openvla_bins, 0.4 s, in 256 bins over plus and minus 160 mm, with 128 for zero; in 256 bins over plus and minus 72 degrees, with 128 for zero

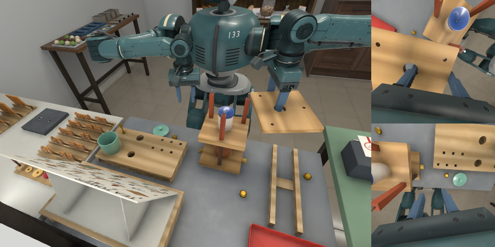R 3 -97 741, 7 72 69, -100 2 9, 41. L 272 -74 579, 7 72 69, 4 -69 72, 72. Base. Camera 1418, -7 -72 -69

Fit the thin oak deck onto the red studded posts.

102 179 191 127 119 119 96 108 122 133 133 169 167 139 128 128 128
